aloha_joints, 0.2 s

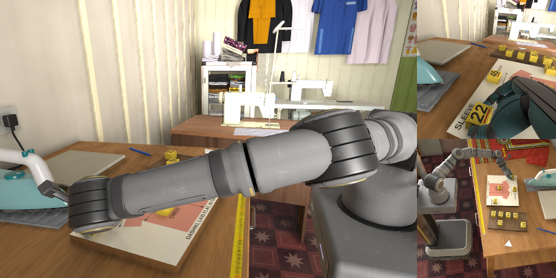R joints -61 78 -61 57 8 61 143, 622 184 33, 64 -6 -77, -8 -100 1, 20, tips 12 17 105, 13 61 105, 6 37 56. Torso joints 536. Base. Camera 277 535 347, 26 -92 -29, -96 -27 0
[-1.069, 1.368, -1.068, 0.999, 0.135, 1.056, 2.493, 0.25, 0.012, 0.017, 0.105, 0.013, 0.061, 0.105, 0.006, 0.037, 0.056, 0.536, 0.000, 0.000, 0.000]

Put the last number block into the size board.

[-1.060, 1.365, -1.062, 0.992, 0.137, 1.061, 2.482, 0.06, 0.012, 0.020, 0.104, 0.013, 0.058, 0.105, 0.006, 0.038, 0.056, 0.536, 0.000, 0.000, 0.000]
